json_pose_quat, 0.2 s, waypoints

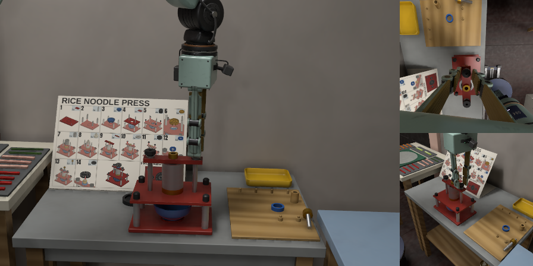R 709 176 986, 0 0 -100, -55 -83 0, 38. Camera 194 -965 1406, 40 87 -30, 91 -41 3
{"arm": {"position": [0.709, 0.176, 0.986], "rotation": [0.000, 0.958, -0.288, -0.001], "gripper": 0.038}}

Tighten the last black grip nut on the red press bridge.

{"arm": {"rotation": [0.001, 0.993, -0.122, -0.001]}}
